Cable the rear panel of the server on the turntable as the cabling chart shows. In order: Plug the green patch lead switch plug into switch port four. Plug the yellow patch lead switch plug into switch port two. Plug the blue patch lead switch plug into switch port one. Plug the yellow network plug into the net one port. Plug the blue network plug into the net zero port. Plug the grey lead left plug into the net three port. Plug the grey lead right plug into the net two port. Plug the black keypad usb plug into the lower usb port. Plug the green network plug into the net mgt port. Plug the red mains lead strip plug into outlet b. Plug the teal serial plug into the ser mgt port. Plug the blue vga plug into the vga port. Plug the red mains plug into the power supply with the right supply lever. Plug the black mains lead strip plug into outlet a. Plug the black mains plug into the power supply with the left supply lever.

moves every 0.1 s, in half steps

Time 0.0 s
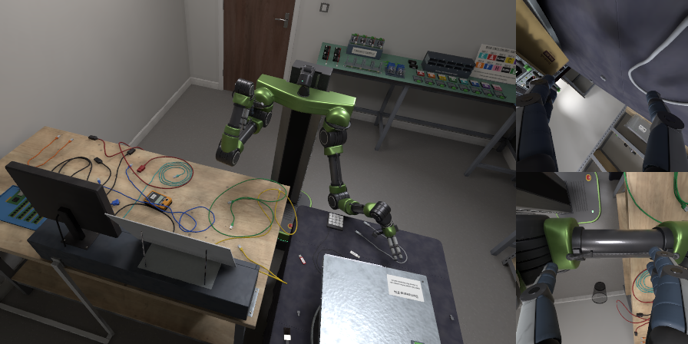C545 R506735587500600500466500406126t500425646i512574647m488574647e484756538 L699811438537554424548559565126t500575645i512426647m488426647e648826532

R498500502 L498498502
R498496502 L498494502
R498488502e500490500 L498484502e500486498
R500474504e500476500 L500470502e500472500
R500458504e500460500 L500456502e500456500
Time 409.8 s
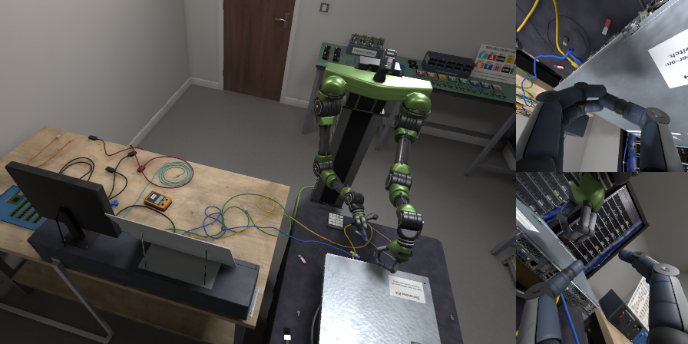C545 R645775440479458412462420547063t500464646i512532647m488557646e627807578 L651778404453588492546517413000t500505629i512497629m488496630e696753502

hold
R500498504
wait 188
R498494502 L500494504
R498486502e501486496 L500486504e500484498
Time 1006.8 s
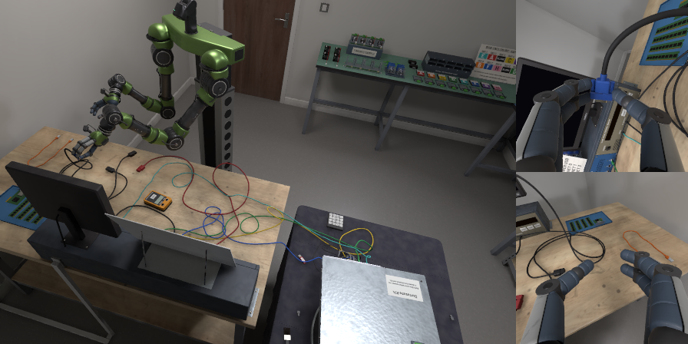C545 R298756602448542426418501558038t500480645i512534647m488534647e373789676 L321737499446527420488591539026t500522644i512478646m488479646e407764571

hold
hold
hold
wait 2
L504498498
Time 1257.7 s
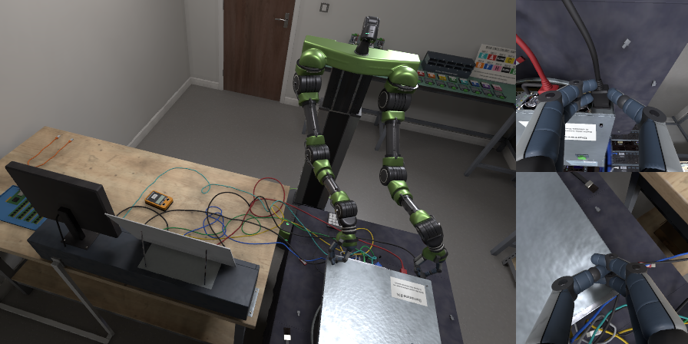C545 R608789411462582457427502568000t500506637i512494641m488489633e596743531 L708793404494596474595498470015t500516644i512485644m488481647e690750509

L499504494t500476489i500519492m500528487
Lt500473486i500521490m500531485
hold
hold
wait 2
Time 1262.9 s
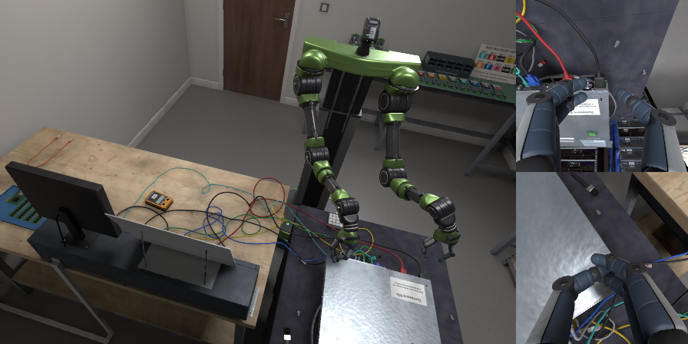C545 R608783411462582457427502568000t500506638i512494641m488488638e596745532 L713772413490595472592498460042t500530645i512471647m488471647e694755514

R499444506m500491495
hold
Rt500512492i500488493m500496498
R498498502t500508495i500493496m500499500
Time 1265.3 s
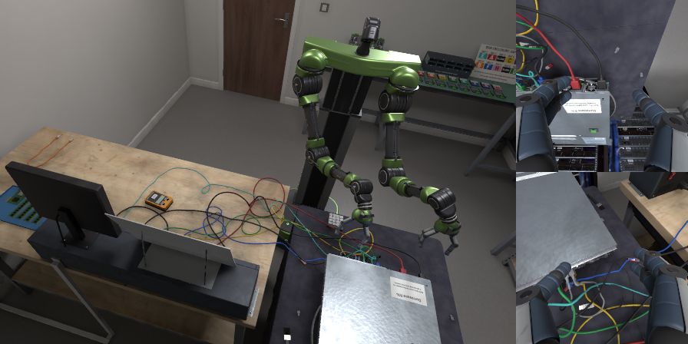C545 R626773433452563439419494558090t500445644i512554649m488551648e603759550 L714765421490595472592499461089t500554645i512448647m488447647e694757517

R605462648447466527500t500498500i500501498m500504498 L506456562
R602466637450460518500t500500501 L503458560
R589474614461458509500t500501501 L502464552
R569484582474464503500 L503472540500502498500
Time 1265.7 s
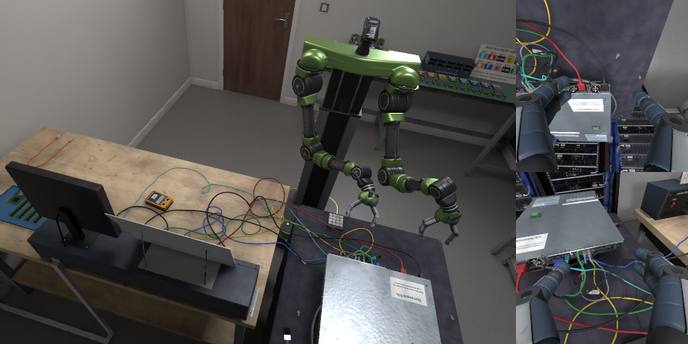C545 R642767453462541417409498541092t500445645i512554648m488553647e601771572 L715759430489595472592499461089t500554645i512447647m488447647e695759520

R542492549 L501484524
Ri500499499
hold
hold
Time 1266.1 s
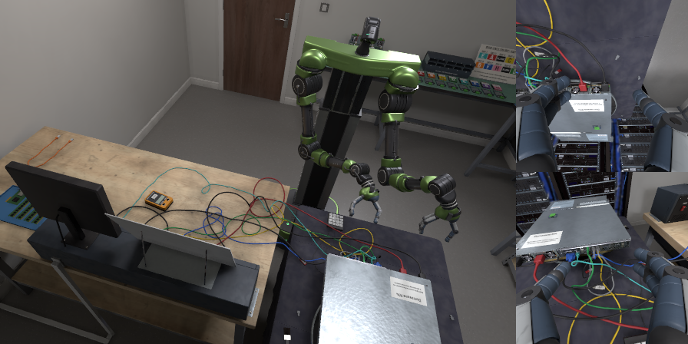C545 R646767457468538413406500535091t500445645i512553647m488553647e598773578 L715758432489595472592498460089t500554645i512447647m488447647e695760520

hold
Rt500501501m500500499 L499496504
hold
hold
R498498500
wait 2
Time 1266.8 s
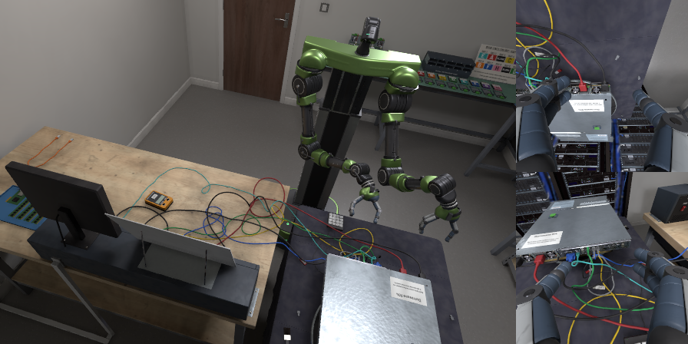C545 R646767457468538413406500535090t500446646i512553647m488553646e598773578 L715758432489595472592499460089t500554645i512447647m488447647e695760520

hold
hold
hold
hold
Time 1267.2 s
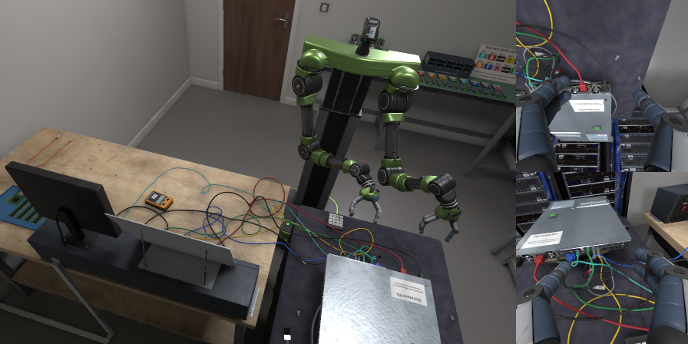C545 R646767457468538413406500535090t500446646i512553647m488553646e598773578 L715758432489595472592499460089t500554645i512447647m488447647e695760520

hold
hold
hold
hold
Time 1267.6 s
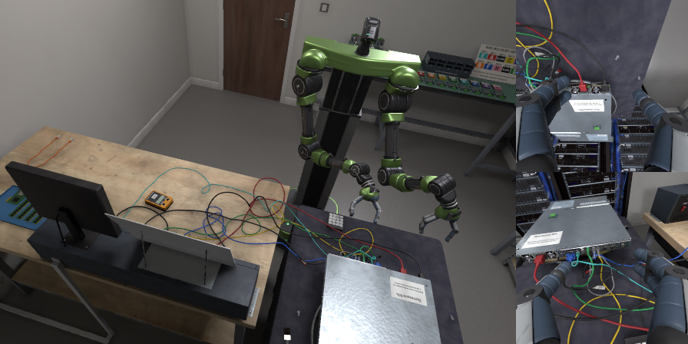C545 R646767457468538413406500535090t500446646i512553647m488553646e598773578 L715758432489595472592499460089t500554645i512447647m488447647e695760520

done
